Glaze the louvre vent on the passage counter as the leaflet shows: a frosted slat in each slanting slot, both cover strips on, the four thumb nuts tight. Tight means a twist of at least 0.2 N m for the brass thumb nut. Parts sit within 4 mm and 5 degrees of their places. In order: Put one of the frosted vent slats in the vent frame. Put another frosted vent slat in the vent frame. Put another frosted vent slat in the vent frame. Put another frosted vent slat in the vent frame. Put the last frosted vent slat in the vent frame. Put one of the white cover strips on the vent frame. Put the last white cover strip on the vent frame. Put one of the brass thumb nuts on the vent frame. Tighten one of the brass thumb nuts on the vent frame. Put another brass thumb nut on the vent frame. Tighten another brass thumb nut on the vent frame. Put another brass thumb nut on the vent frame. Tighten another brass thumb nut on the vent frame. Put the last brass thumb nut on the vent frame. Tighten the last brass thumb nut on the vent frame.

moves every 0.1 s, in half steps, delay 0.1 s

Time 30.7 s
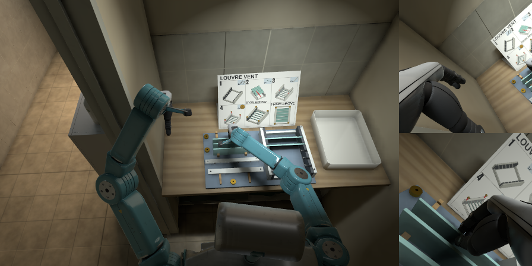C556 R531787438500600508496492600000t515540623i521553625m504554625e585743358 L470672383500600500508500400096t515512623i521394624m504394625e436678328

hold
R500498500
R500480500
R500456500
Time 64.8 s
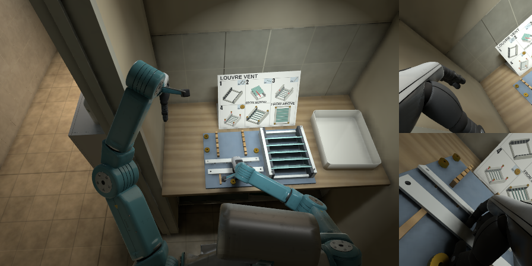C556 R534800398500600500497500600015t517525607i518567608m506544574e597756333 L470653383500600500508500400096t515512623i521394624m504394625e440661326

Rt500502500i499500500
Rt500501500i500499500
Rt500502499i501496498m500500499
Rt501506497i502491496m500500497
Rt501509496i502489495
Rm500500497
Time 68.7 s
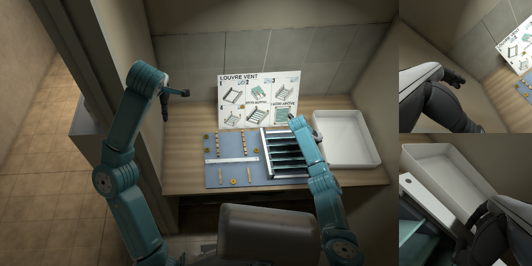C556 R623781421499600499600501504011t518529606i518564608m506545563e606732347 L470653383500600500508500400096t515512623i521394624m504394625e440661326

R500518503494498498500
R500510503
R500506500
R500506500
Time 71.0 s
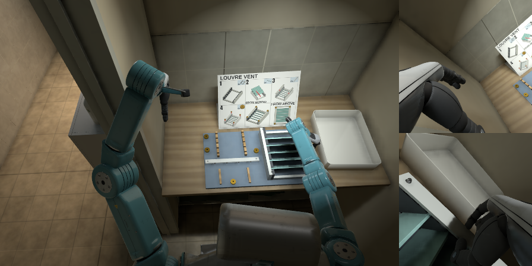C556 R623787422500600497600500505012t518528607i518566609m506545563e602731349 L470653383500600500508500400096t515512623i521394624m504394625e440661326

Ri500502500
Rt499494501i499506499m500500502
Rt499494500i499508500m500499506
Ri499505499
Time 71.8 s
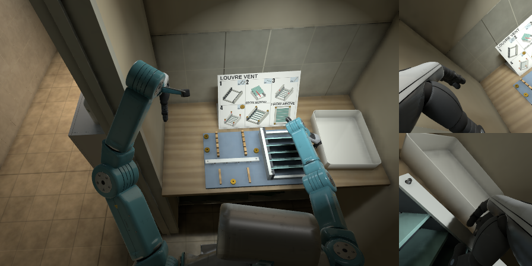C556 R623787422500600497600500505023t516521606i517573607m506544572e602731349 L470653383500600500508500400096t515512623i521394624m504394625e440661326

Rm500500502
hold
R500498500
R500482500
R500462500
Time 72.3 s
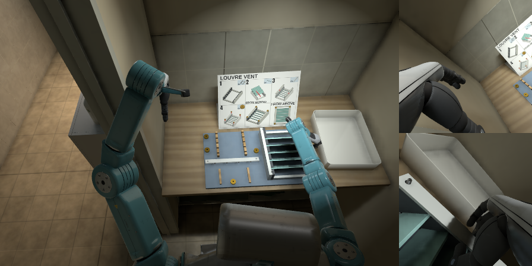C556 R623787422500600497600500505022t516521606i517573607m506544574e602731349 L470653383500600500508500400096t515512623i521394624m504394625e440661326

R500446500
R501442498
R500450500
R500464500
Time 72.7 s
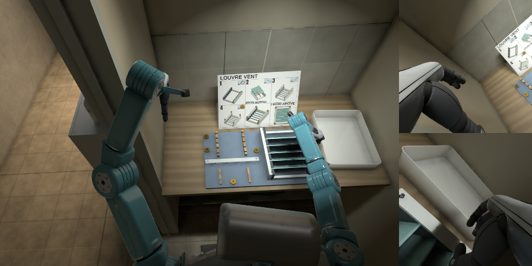C556 R623776422500600497600500505022t516521606i517573607m506544574e605730349 L470653383500600500508500400096t515512623i521394624m504394625e440661326

R500480500
hold
hold
hold
B502496503
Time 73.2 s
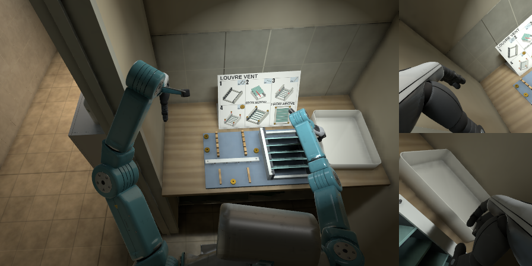C556 R623772422500600497600500505022t516521606i517573607m506544574e606728349 L470653383500600500508500400096t515512623i521394624m504394625e440661326

B507487510
B511478516
B512476516
B508485510
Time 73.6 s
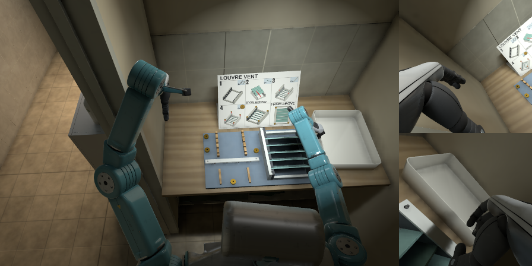C556 R623772427500600497600500508022t516521606i517573607m506544574e608728354 L471653384500600500510500401096t515512623i521394624m504394625e443661326

hold
hold
hold
hold
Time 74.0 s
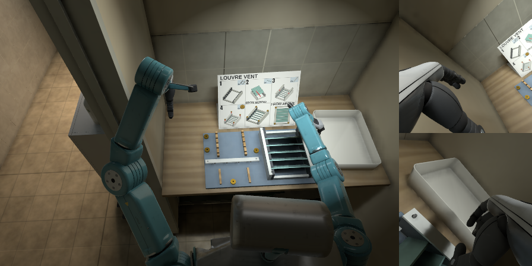C556 R623772431500600497600500509022t516521606i517573607m506544574e610728358 L472653385500600500512500401096t515512623i521394624m504394625e446661327

hold
hold
hold
hold
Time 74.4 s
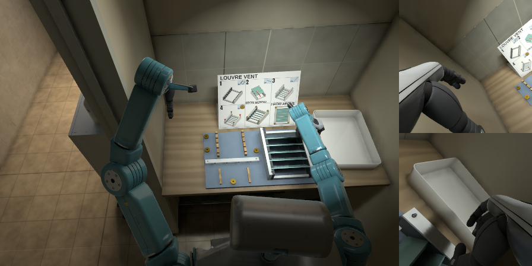C556 R623772431500600497600500509022t516521606i517573607m506544574e610728358 L473653385500600500512500401096t515512623i521394624m504394625e446661327

hold
hold
R473500493499488502500
R445500488499474502500
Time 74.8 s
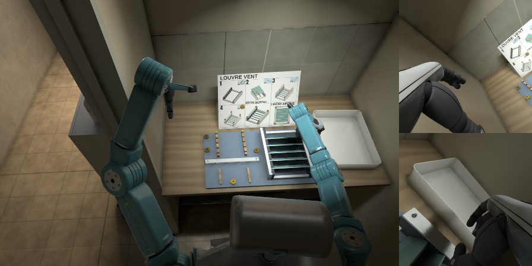C556 R623772431500600497599500510022t516521606i517573607m506544574e610730357 L473653385500600500512500401096t515512623i521394624m504394625e446661327

R415500482498460503500
R393500479497450505500
R382500476497444505500
R378500476497442505500
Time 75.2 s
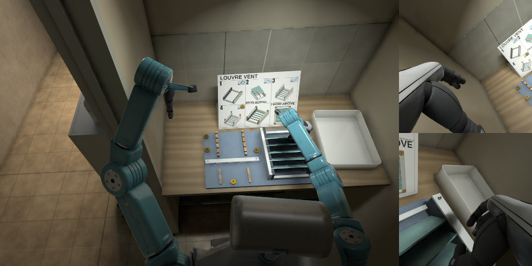C556 R604772427499600495591503540022t516521606i517573607m506544574e610738353 L473653385500600500512500401096t515512623i521394624m504394625e446661327

R378500476495442507500e483518493
R376500475495442507500e478510497
R376500475495442507500
R378500476495442507500
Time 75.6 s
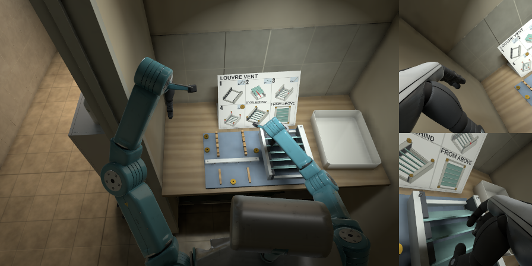C556 R581772423499600492570506571022t516521606i517573607m506544574e607741352 L473653385500600500512500401096t515512623i521394624m504394625e446661327

R378500476495442507500
R378502476497444505500
R380516477497444505500
R388536478497448505500
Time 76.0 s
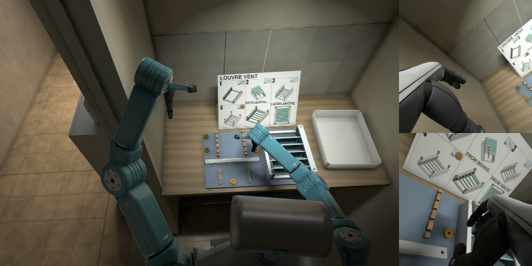C556 R555772417499599489534511593022t516521606i517573607m506544574e598742352 L473653385500600500512500401096t515512623i521394624m504394625e446661327

R411560481497458505500
R436578487497470505500e478518487
R460574491499480504500
R476558496500488503500
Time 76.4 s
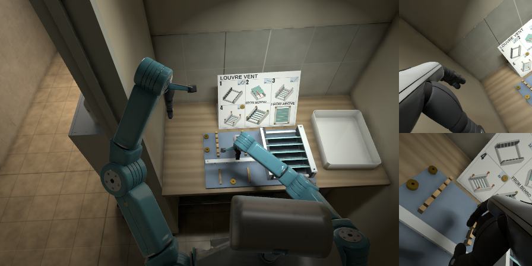C556 R534786413501599486501514599022t516521606i517573607m506544574e589746349 L473653385500600500512500401096t515512623i521394624m504394625e446661327

R489546495
R495536497
R500522497
hold
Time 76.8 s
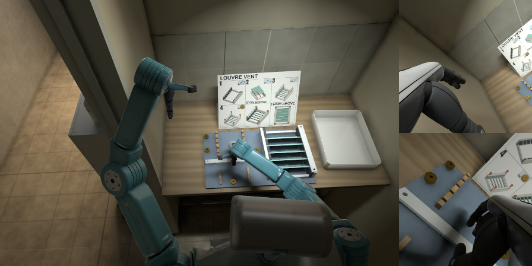C556 R531794412501599486497514599022t516521606i517573607m506544574e588748348 L473653385500600500512500401096t515512623i521394624m504394625e446661327

hold
R502500501500498500500
hold
R502500501500500500500
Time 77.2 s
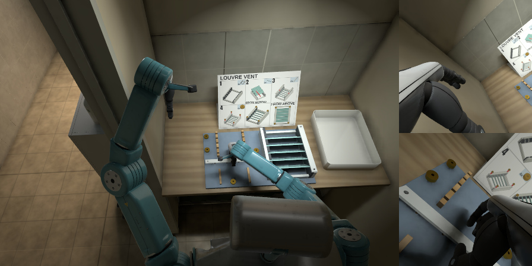C556 R531795412501599486496514599022t516521606i517573607m506544574e588748347 L473653385500600500512500401096t515512623i521394624m504394625e446661327

R500502500
R500514500
R500528500
R500534500
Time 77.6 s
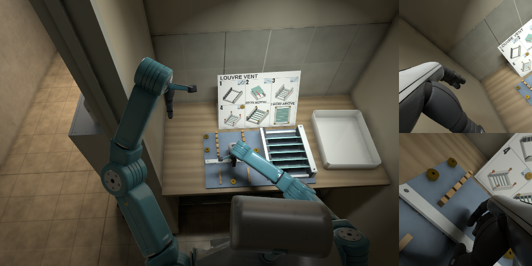C556 R531797412501599486496514599022t516521606i517573607m506544574e588748347 L473653385500600500512500401096t515512623i521394624m504394625e446661327

R500530500
hold
R500506500
Rt501503500i500498500
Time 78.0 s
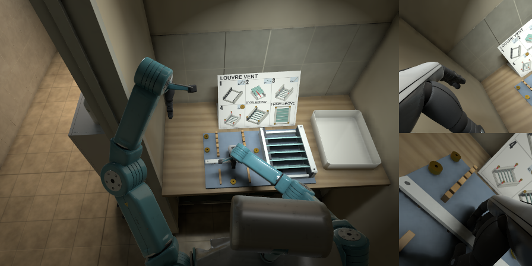C556 R531801413500599486496514599022t516521606i517573607m506544574e587750346 L473653385500600500512500401096t515512623i521394624m504394625e446661327

Rt501505500i501496501
hold
R500502497i500496501
Rt500502500i500495500
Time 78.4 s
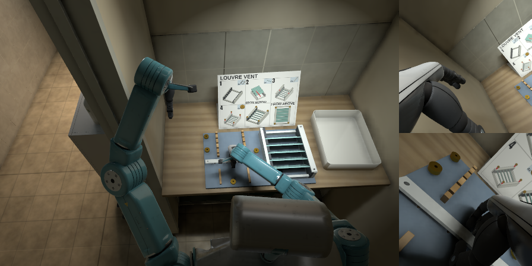C556 R531801413500599487496513599017t517525606i517570608m506544574e587750346 L473653385500600500512500401096t515512623i521394624m504394625e446661327

Ri500495500
Rt500502500i500495500
Rt500502500i500495500
Rt500503500i500501500
Rt500500499i500498499
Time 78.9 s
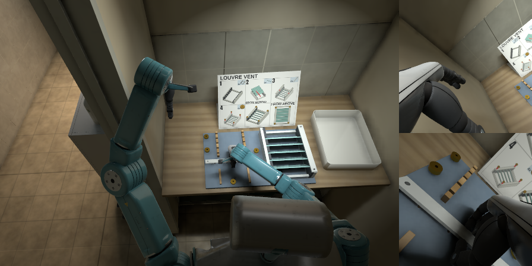C556 R531801412500599486496514599012t517528607i517566608m506544574e587750346 L473653385500600500512500401096t515512623i521394624m504394625e446661327

Rt500504498i501494497m500500497
Rt501508497i502490496
Rt501509497i502490496m500500497
Rt501510497i502489496m500500497
Rm500500497
